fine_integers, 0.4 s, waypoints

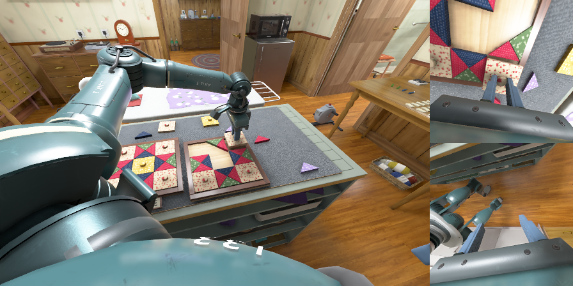R 374 -184 175, -19 13 -97, 81 -55 -23, 75. L 519 285 68, 11 2 -99, 62 78 8, 20. Base. Head 38 43. Camera 94 52 471, 57 46 -68, 62 -78 0
37402,-18376,17511,-25915,-13717,1527,7519,51942,28544,6796,10100,28742,821,2018,0,0,0,6713,7502

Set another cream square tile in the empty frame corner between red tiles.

37403,-18374,17511,-25915,-13719,1527,7519,51904,28608,5460,10011,28725,786,1719,-2,3,-3,6711,7502
